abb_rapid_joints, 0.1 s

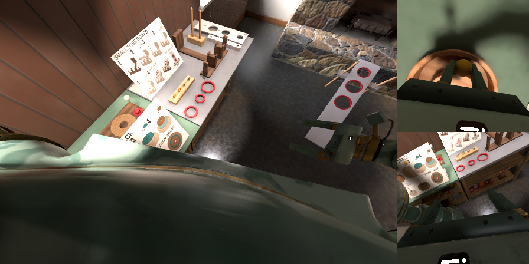R joints -29 52 20 126 118 -71 150, 318 -280 334, 36 73 -58, 87 -49 -7, 110. L joints -42 63 -89 59 -61 -56 78, -260 608 73, 9 24 -97, 94 -34 0, 36. Torso joints 524. Base. Camera 78 13 737, 39 9 -92, 22 -97 0
T_ROB_R: MoveAbsJ [-28.8,52.4,20.5,126.4,117.6,-71.4,149.9], vmax, fine, tool0;
T_ROB_R: g_MoveTo 110.0;
T_ROB_L: MoveAbsJ [-42.1,63.5,-89.0,59.2,-61.1,-55.8,78.1], vmax, fine, tool0;
T_ROB_L: g_MoveTo 35.9;
Set_torso [523.6];
Set_base [0.0,0.0,0.0];

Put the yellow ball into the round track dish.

T_ROB_L: MoveAbsJ [-39.9,59.1,-89.5,52.4,-63.8,-53.1,80.0], vmax, fine, tool0;
T_ROB_L: g_MoveTo 0.8;
Set_base [0.1,-0.1,0.0];
